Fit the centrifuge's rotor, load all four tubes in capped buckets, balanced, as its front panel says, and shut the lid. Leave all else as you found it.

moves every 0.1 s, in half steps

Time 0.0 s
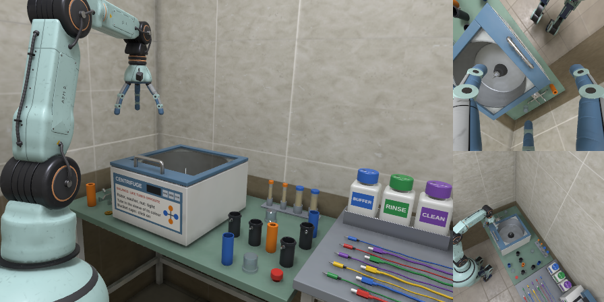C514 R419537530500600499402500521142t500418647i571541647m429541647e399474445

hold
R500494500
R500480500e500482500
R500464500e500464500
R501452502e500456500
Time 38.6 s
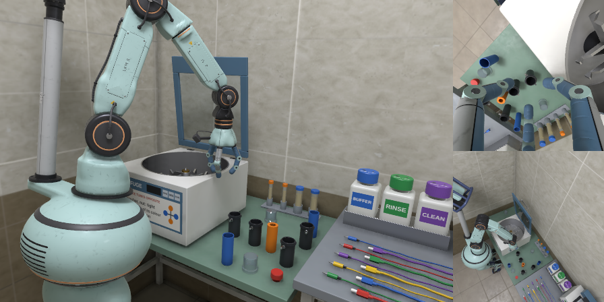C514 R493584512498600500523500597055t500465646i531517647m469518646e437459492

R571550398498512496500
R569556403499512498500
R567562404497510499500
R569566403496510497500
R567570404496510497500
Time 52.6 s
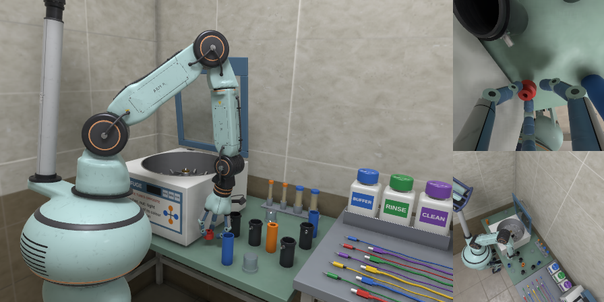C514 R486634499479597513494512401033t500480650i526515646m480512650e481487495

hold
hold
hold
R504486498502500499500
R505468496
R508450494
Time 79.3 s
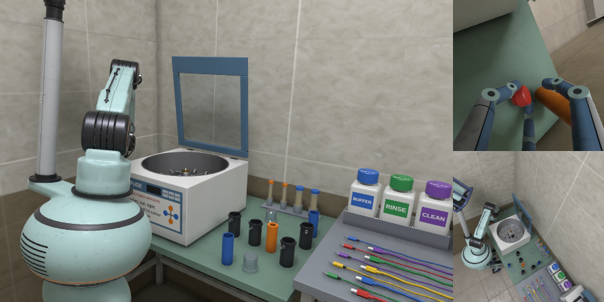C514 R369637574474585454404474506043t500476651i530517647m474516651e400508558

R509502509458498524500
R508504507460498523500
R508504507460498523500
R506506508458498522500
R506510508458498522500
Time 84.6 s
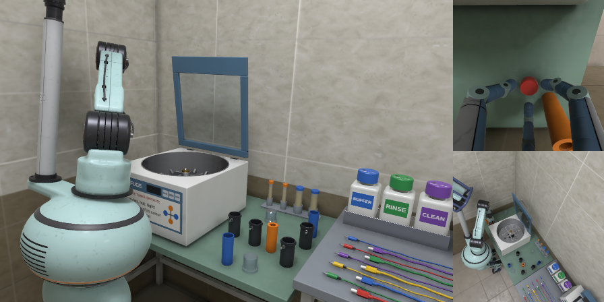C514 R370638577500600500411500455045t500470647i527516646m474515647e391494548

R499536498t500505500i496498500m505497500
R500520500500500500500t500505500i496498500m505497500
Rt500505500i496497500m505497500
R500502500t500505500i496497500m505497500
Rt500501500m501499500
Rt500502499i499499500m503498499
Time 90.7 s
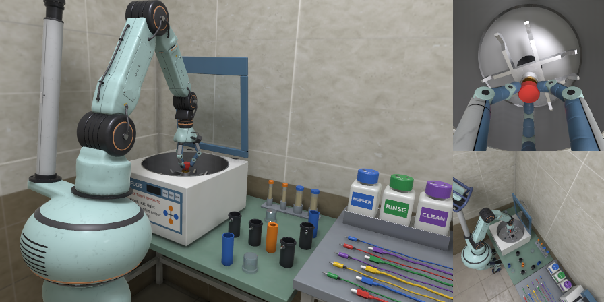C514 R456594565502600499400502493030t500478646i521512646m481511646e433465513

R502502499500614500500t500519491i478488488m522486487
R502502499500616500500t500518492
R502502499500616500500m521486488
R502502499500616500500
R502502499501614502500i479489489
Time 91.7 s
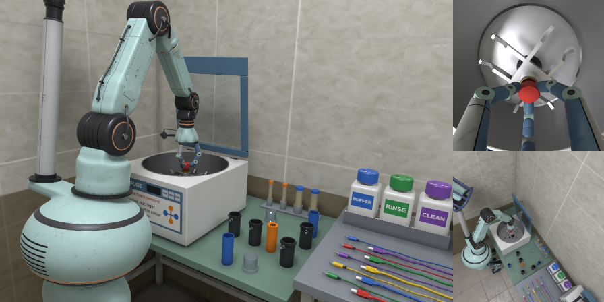C514 R457594564499600498552502586030t500478646i521512646m481511646e433465513

R499502498503616501500
R499502498503614501500
R499502498500614500500
R499502498500616500500
R500502500500616500500
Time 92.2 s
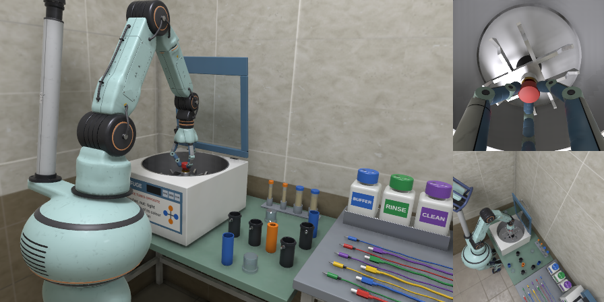C514 R456594564499600500600501494030t500478646i521512646m481511646e433465513

R500502500502616499500
R500502500502616499500
R500502500503616501500
R500502500501614502500t500517492m520486489
R500502500500616500500
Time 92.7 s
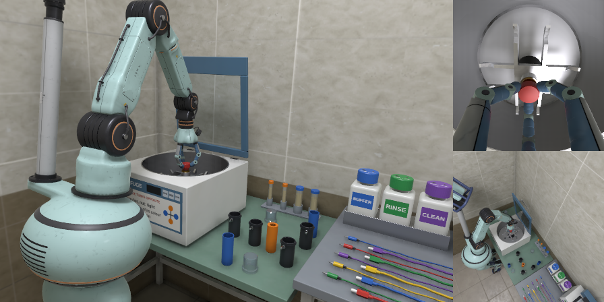C514 R456595564499600502550502414030t500478646i521512646m481511646e433465512

R500502500500616500500
R500502500500608500500
R500502500500566500500
hold
hold
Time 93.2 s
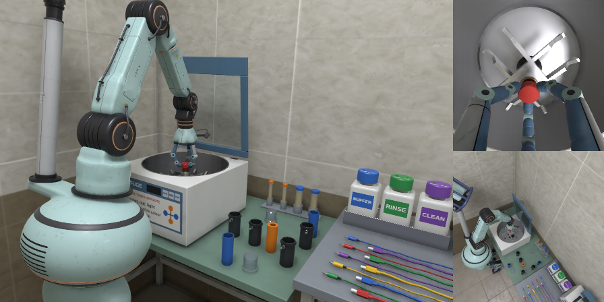C514 R456595564501600501479501402030t500477646i521512646m481511646e433465512

hold
R500500500498494501500t500509496i489494495m511493495
R500498500498482501500t500499500i499500500m501500500
R500498500497442499500t500498500i502501500m498501500
R500500500499402498500t500496500i504502500m497502500
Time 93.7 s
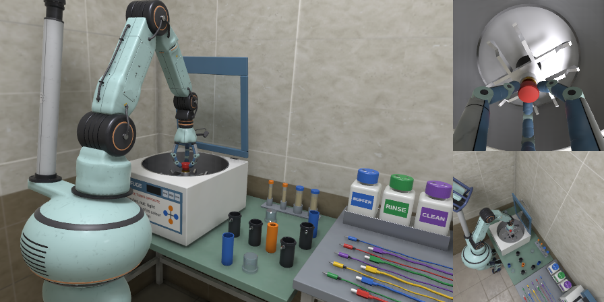C514 R456594564500600500509500400034t500475647i522513646m478511647e433465513

R500500500499384498500t500494500i506503500m495504500
R502500499500382500500i506503500m495504500
R500500500498380501500i502501501
R500500500499382498500m499501500
R500500500499382498500
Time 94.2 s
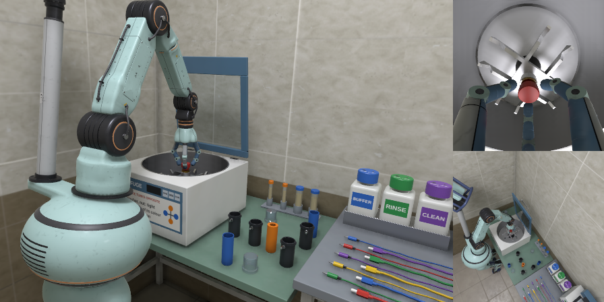C514 R456594564501600500589499455045t500469647i527516647m473515647e433465513

R500500500500380500500
R501500502498382501500
R500500500497382499500
R500500500500384500500
R500500500500382500500
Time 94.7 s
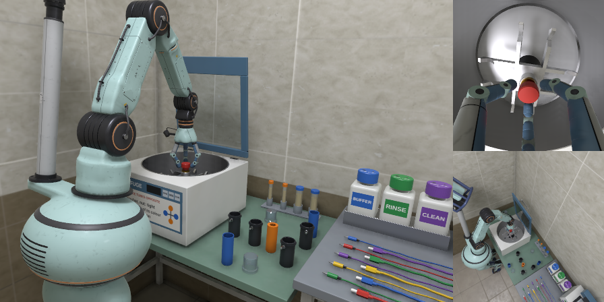C514 R456594564500600500572500570045t500469647i526515647m474515647e433465513

R500500500500380500500
R500500500499382498500
R500500500499380498500
R500500500497382499500
R500500500498382501500
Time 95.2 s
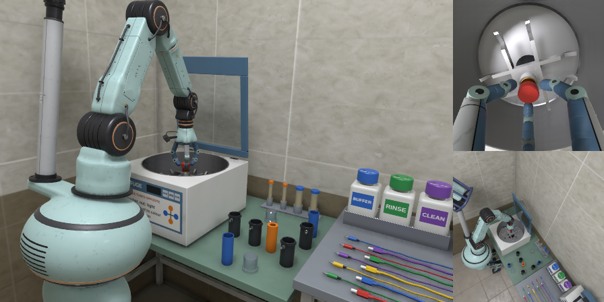C514 R456594564500600500469500595045t500469647i526515647m474515647e433465513

R500500500500380500500
R500500500499380498500
R500500500499382498500
R500500500500382500500
R500500500500384500500
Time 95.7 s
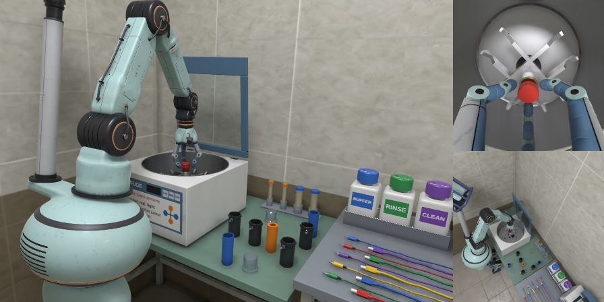C514 R456594564500600500403500523045t500469647i526515647m474515647e433465513

R500500500499382498500
R500500500499380498500
R500500500499382498500
R500500500499390498500
R500500500500432500500
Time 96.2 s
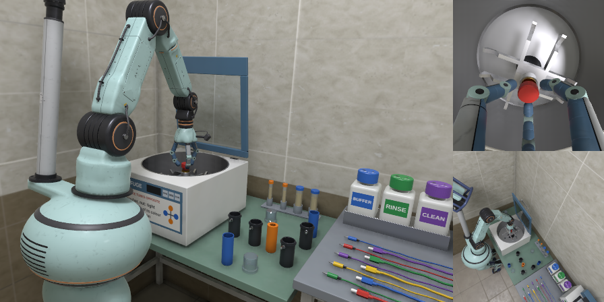C514 R456594564501600500439500420045t500469647i526515647m474515647e433465513

R500500500500474500500
hold
hold
R500500500498506501500t500505500i495497500m505498500
R500498500499520503500
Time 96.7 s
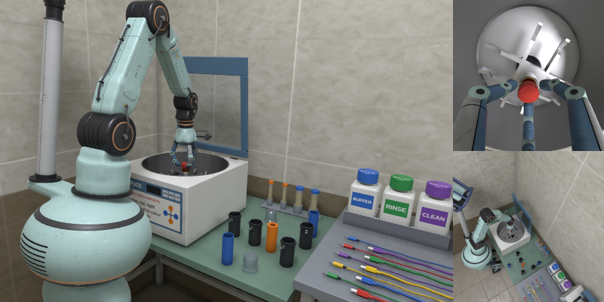C514 R456594564500600500442500419043t500470647i525515647m474515647e433465513

R500498500501558502500t500505500i495497500m505498500
R500500500500598500500t500505500i496497500m504497500
R500502500500614500500t500504499i494497498m505497498
R500500500500618500500t500509496i488493494m512493494
R500500500500620500500t500514493i480490489m518489490
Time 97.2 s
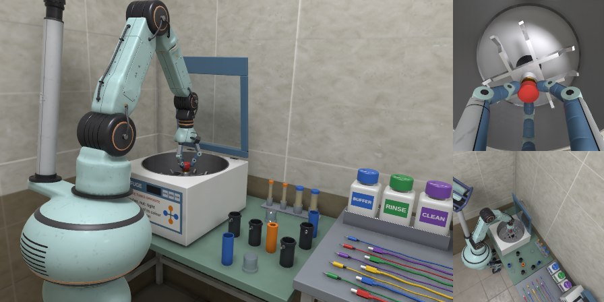C514 R456594564500600500400500502031t500476646i521511646m480512646e433465513

R500500500500618500500t500514493m518489490
R500498500501618502500
R500498500501620502500
R500498500500620500500t500513495
R500498500500618500500
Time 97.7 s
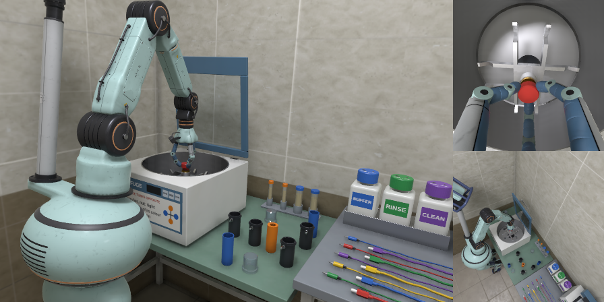C514 R456595564500600500457500590030t500477646i520511646m480512646e433465513

R500498500500618500500
R500498500501620502500
R500498500501618502500
R500498500500618500500
R500498500500618500500
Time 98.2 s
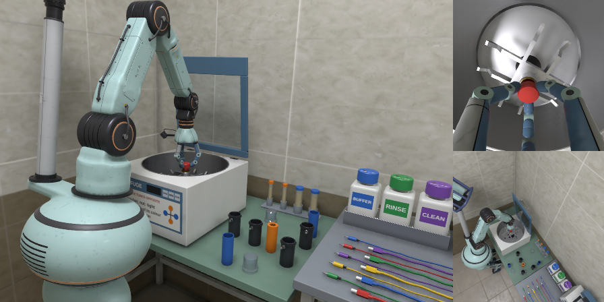C514 R456595564500600500563500578030t500477646i520511646m480512646e433465513

R500498500500620500500
R500498500500620500500
R499498498500620500500
R499498498500620500500
R500498500500620500500
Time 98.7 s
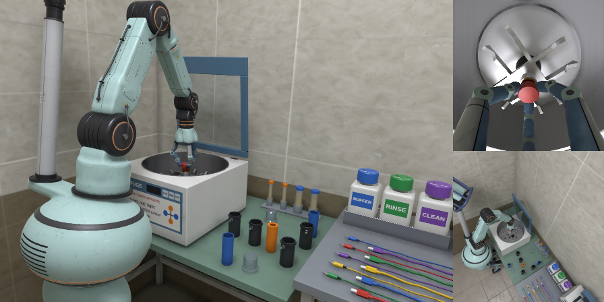C514 R456595564500600499597500477030t500477646i520511646m480512646e433465513

R500498500500618500500i481492491m517489491
R500498500502620499500
R500498500502618499500
R499498498500620500500
R500498500500618500500
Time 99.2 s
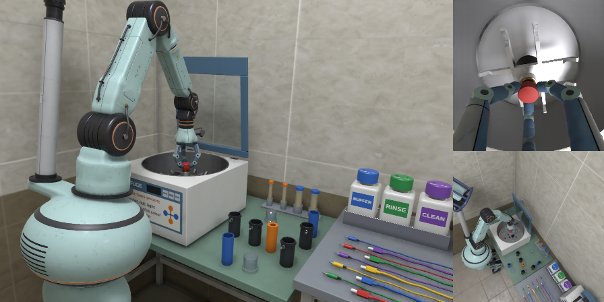C514 R456595564500600500521500402030t500477646i520511646m480512646e433465513

R500498500500612500500
R500498500500570500500
hold
hold
R500498500500500500500
Rt500510496i486493494m513492494
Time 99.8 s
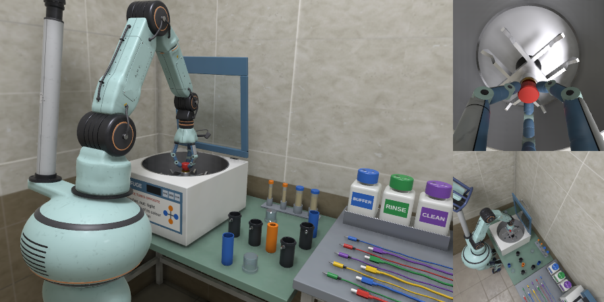C514 R456595564500600500479500402030t500477646i520511646m480512646e433465513

R497498499500494500500t500503499i495498498m505497498
R497496499502482499500t500499500i501501500m499500500
R497496499502442499500t500497500i503501500m497502500
R500498500500402500500t500495500i504502500m496503500
R500500500499384498500
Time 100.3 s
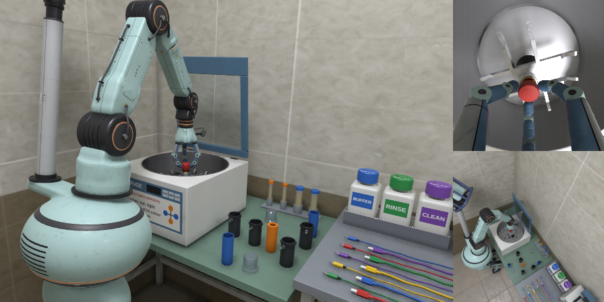C514 R456594564500600500521500402037t500473646i523513647m477513646e433465512

R500500500499382498500t500498500
R500500500500382500500t500499500i502501500m498501500
R500500500500382500500t500499500
R500500500499382498500
R500500500499382498500
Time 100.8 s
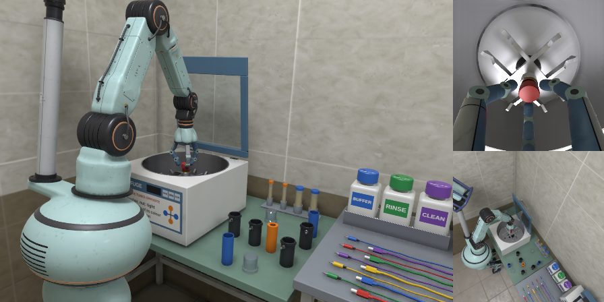C514 R456594564500600500599500488043t500470646i526515647m474515646e433465512

R500500500500382500500t500499500m499500500
R500500500500382500500
R500500500500382500500
R500500500499384498500
R501500502499382498500
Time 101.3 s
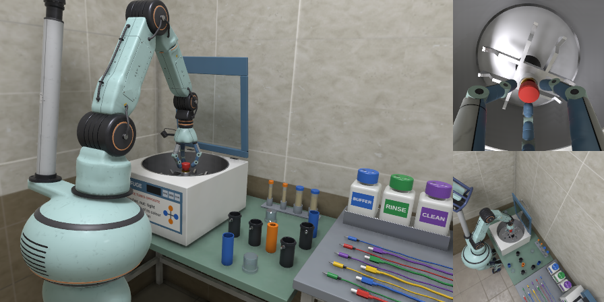C514 R456594564500600500555500584044t500469646i526515647m474515646e433465512

R501500502499382498500
R500500500500382500500
R499500498500380500500
R500500500499382498500
R500500500499380498500
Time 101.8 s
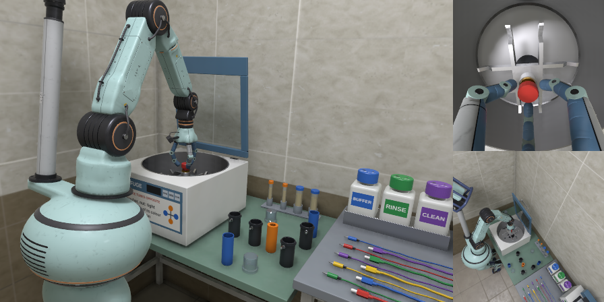C514 R456594564500600500449500586044t500469646i526515647m474515646e433465512

R500500500499382498500
R500500500499380498500
R500500500499384498500
R500500500500382500500
R500500500500380500500
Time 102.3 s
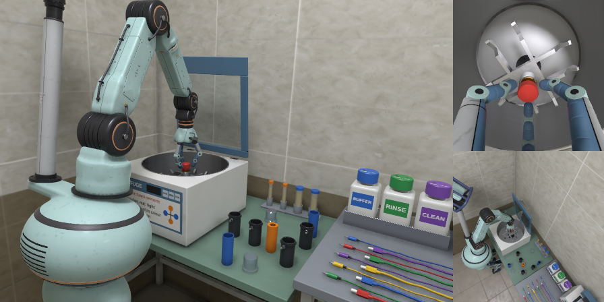C514 R456594564500600500400500491044t500469646i526515647m474515646e433465513

R500500500499382498500
R500500500499380498500
R500500500500390500500
R500500500500432500500
hold
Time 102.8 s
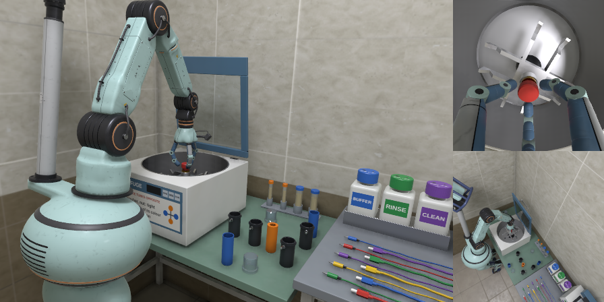C514 R456594564500600500442500419044t500469646i526515647m474515646e433465513

hold
hold
R502500499500506500500t500504500i496498500m504498500
R502500499500518500500
R500500500500558500500t500504500i496498500
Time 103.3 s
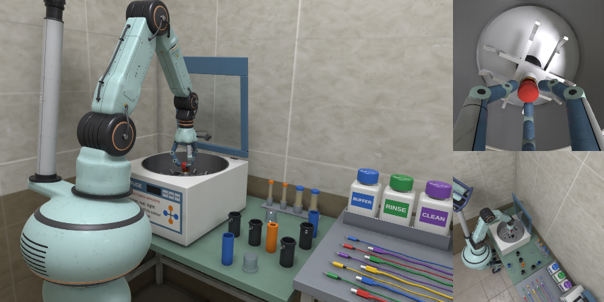C514 R456594564500600500434500425038t500473646i523513647m477514646e433465513

R500500500500598500500t500504500i496498500m504498500
R500500500500616500500t500504500m504498500
R500500500500616500500t500501500i499499500m501500500
R500500500501616502500t500505498i492496497m507495497
R500500500501618502500t500511495i485492492m514491493
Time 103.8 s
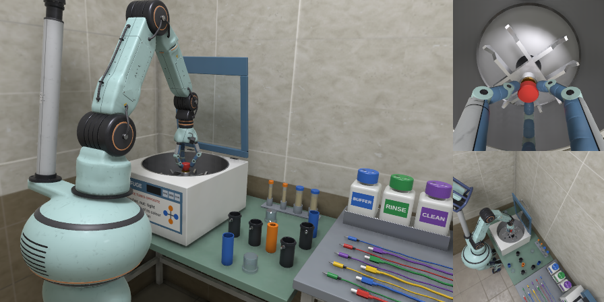C514 R456594564500600500401500512033t500475646i521512647m479513646e433465513

R500500500500618500500t500514494i481490490m518488491
R501500502500618500500
R500500500501618502500m516488491
R502500499501618502500i482492491
R502500499500620500500
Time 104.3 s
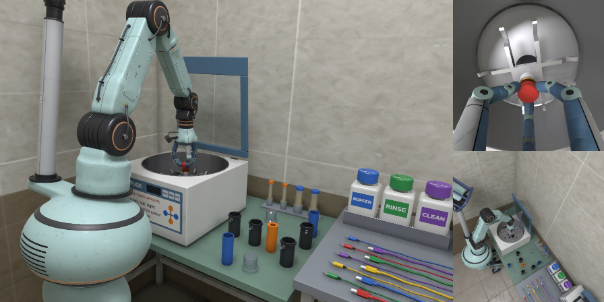C514 R456595564500600500478500598030t500477646i520511646m480512646e433465513

R500500500500618500500
R500500500501620502500
R502500499501618502500
R500500500500618500500
R499500498500618500500
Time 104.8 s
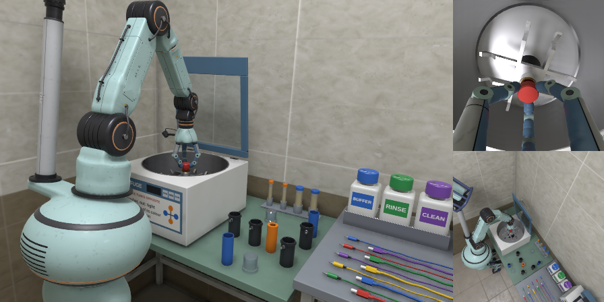C514 R456595564500600500572500570030t500477646i520511646m480512646e433465513

R499500498501618502500
R499500498501618502500
R499500498500620500500
R499500498500620500500
R499500498502620499500
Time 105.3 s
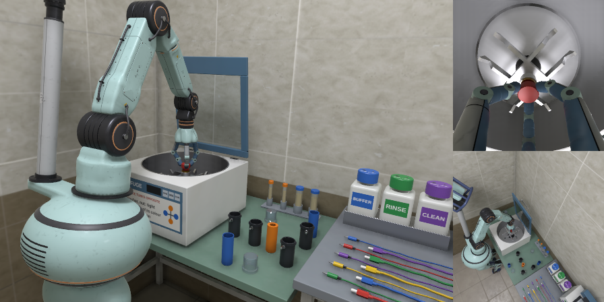C514 R456595564500600500590500456030t500477646i520511646m480512646e433465513

R499500498502618499500
R500500500501620502500
R500500500501620502500i481493491m515487491
R498498501500620500500
R498500501500610500500
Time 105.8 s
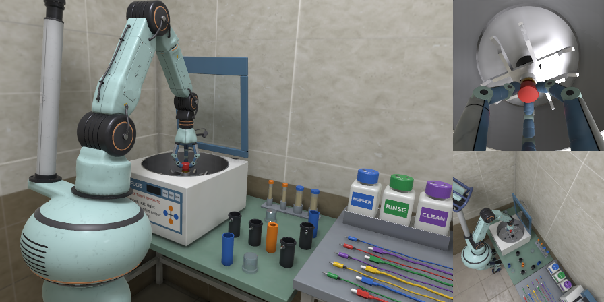C514 R456595564500600500500500400030t500477646i520511646m480512646e433465513

R498500501500568500500
R498498501500526500500
hold
hold
R498500501500492500500t500510496i486494494m512491494
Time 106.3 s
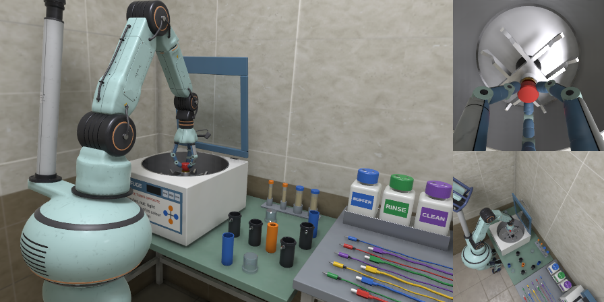C514 R456595564500600500479500402030t500476646i519511646m480512646e433465513

R498498501500480500500t500503499i495498498m504497498
R498498501500442500500t500499500i501500500m499501500
R496500502502402499500t500497500i503501500m498502500
R498500501499384498500t500496500i504502500m497502500
R501500502499380498500m497502500
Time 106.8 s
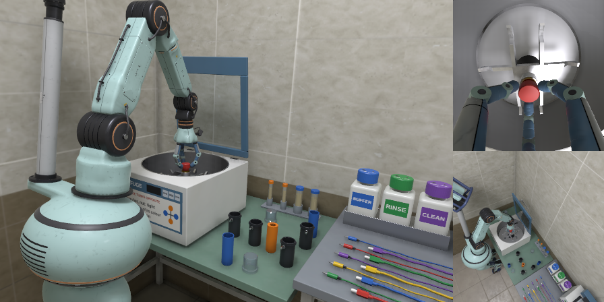C514 R456595564500600500542500409037t500473646i523514646m478513646e433465513

R501500502500382500500
R500500500500382500500t500499500i502501500m498501500
R500500500499380498500t500499500i502501500
R500500500499382498500t500498500m498501500
R500500500500382500500
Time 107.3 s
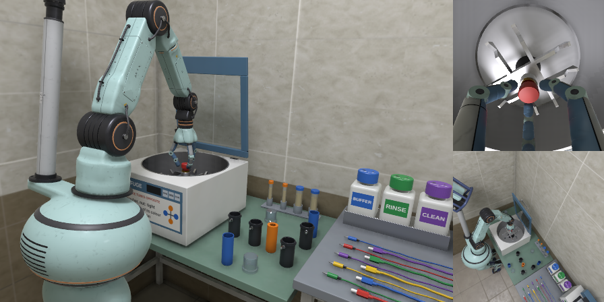C514 R456595564501600500600499510043t500470646i526515646m474515646e433465513

R500500500500380500500
R500500500499382498500
R500500500499382498500i501500500
R500500500497384499500
R500500500497382499500
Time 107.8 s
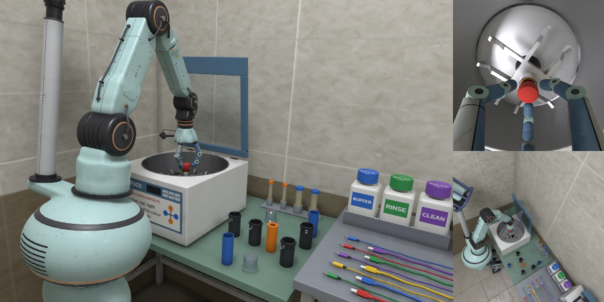C514 R456595564501600500534500594045t500470646i526515646m474515646e433465513

R500500500500382500500
R500500500500382500500
R500500500499382498500
R500500500499380498500
R500500500499380498500
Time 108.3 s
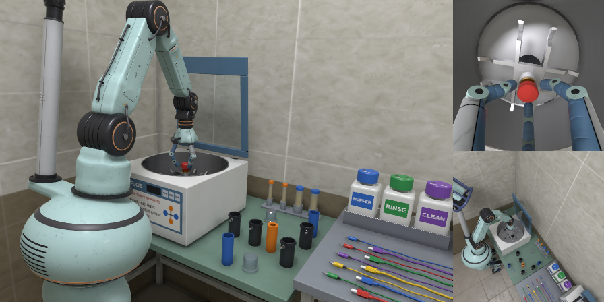C514 R456595564500600500430500572045t500470646i527515646m474515646e433465513

R500500500499382498500
R500500500500382500500
R500500500500380500500
R500500500499382498500
R500500500499382498500
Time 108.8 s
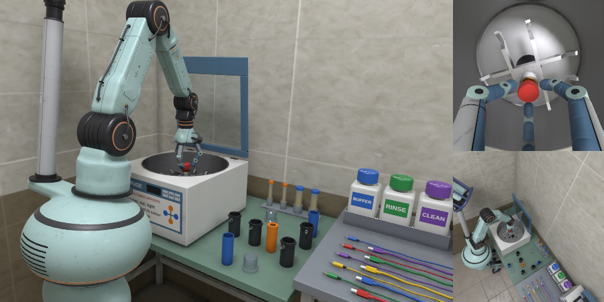C514 R456595564500600500405500468045t500470646i527515646m474515646e433465513

R500500500499382498500
R500500500499390498500
R500500500500430500500
R500500500500474500500
hold
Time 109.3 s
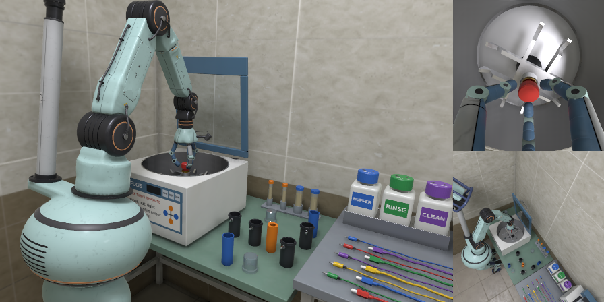C514 R456595564500600500443500418045t500470646i527515646m474515646e433465513

hold
R500500500500506500500t500504500i496498500m503498500
R502500499500518500500
R502500499500558500500i496498500
R500500500501598502500t500504500i496498500m503498500
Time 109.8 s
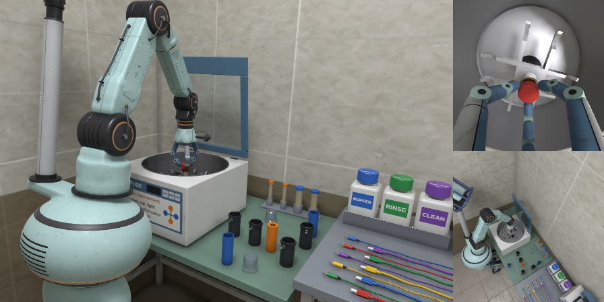C514 R456595564500600500427500432038t500473646i523513646m476514646e433465513

R500500500501614502500i496498500m503498500
R500500500500618500500t500504500
R500500500500618500500t500499500i500501500m503498500
R500500500501620502500t500504498i493497497m506497498
R500500500501618502500t500510496i486493493m512493494
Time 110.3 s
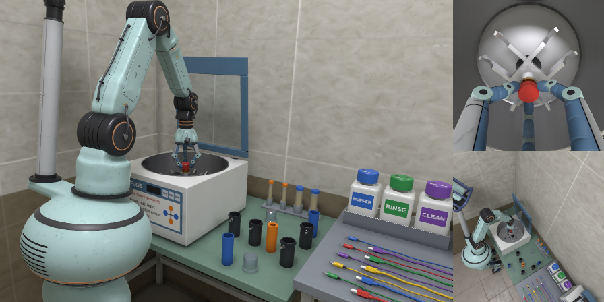C514 R456595564500600500406500534033t500475646i521512647m479513646e433465513

R500500500500618500500t500515494i480489490m517489491
R500500500500618500500
R500500500501618502500
R500500500501618502500i482490491
R500500500501620502500
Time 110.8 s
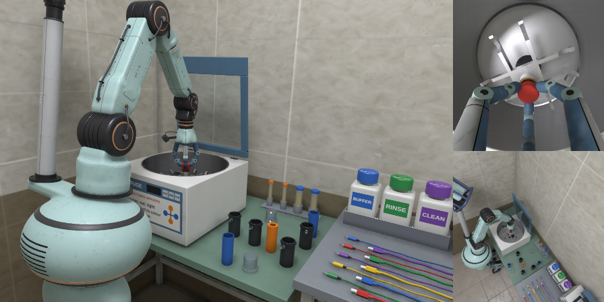C514 R456595564500600500500500600030t500477646i520511646m480512646e433465513

R500500500501620502500
R500500500500622500500
R500500500500620500500
R500500500501618502500
R500500500501618502500
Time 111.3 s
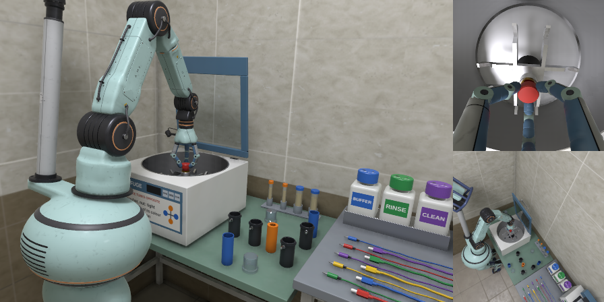C514 R456595564500600500590500543030t500477646i520511646m480512646e433465513

R500500500500618500500
R499500498500620500500m515488491
R499500498502620499500
R500500500502620499500
R500498500500618500500
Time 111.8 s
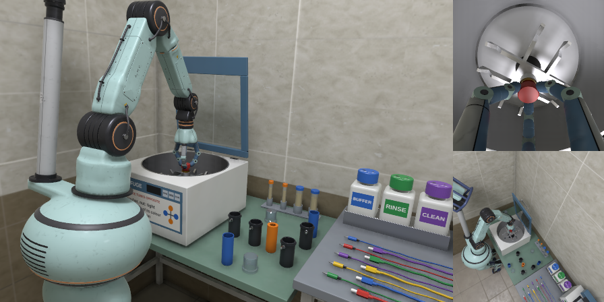C514 R456595564500600500577500436030t500477646i520511646m480512645e433465513

R500500500501618502500
R500500500500618500500
R500498500500618500500
R498500501500610500500
R500500500500570500500
